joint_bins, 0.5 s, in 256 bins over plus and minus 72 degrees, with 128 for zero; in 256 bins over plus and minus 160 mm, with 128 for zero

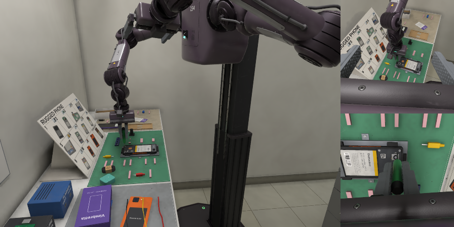R joints 73 26 -115 89 -57 -15 -111, 415 -108 109, 0 0 -100, 99 -12 0, 14. L joints -24 71 50 136 -63 43 -119, 352 174 557, 15 -88 -45, -99 -11 -13, 110. Torso joints 934. Base. Camera 504 862 562, -30 -89 -34, -95 32 0

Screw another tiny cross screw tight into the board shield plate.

127 127 127 126 129 128 127 0 128 128 128 128 128 128 128 255 128 128 128 128
